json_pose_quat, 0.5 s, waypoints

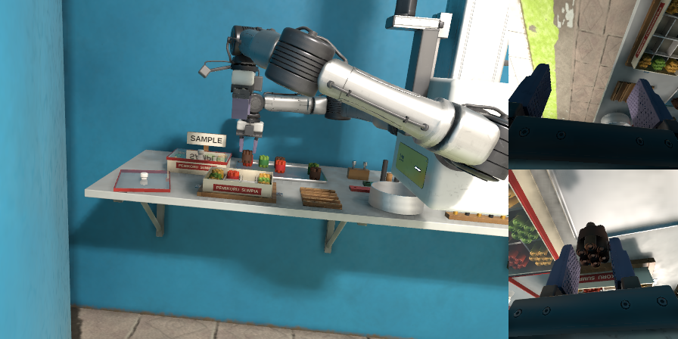R 507 -519 102, 2 0 -100, -100 1 -2, 38. L 513 -71 286, 0 0 -100, 0 -100 0, 94. Base. Camera 443 997 407, 2 -97 -24, -100 -4 8
{"right": {"position": [0.507, -0.519, 0.102], "rotation": [0.006, -0.704, 0.710, -0.008], "gripper": 0.038}, "left": {"position": [0.513, -0.071, 0.286], "rotation": [0.000, 1.000, 0.000, 0.000], "gripper": 0.094}, "base": [0.000, 0.000, 0.000]}

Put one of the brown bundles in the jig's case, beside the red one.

{"right": {"position": [0.531, -0.324, 0.123], "rotation": [0.072, -0.699, 0.708, -0.069], "gripper": 0.036}}
